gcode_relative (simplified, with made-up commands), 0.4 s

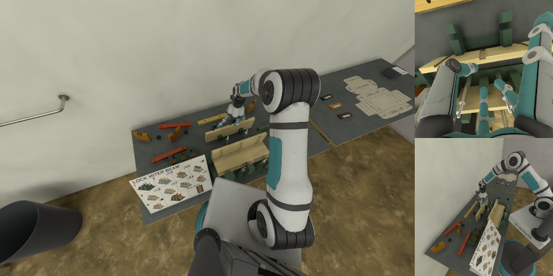R 608 205 197, 0 0 -100, -45 -89 0, 46, tips 0 -31 147, 111 -35 131, 18 25 147, -18 25 147, -110 -36 131. Base. Camera 7 208 949, 48 14 -86, 29 -96 0

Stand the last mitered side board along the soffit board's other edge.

G91 G1 X6.5 Y4.1 Z-31.1 A0.0 B-0.1 C-21.6 S45.6
